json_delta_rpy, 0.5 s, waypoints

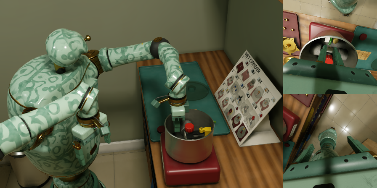R 312 -229 327, 1 0 -100, -29 -96 0, 110. L 503 75 225, -1 0 -100, -38 93 0, 21. Base. Camera 767 -914 1091, -31 76 -57, 94 34 -6

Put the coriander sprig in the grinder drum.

{"right": {"position": {"x": -0.1, "y": -0.1, "z": 0.0}}, "left": {"position": {"x": 15.4, "y": 58.5, "z": 44.0}, "rotation": {"roll": 0.1, "pitch": 0.2, "yaw": 28.9}}, "base": {"forward": -0.1, "left": 0.0, "turn_left": 0.0}}
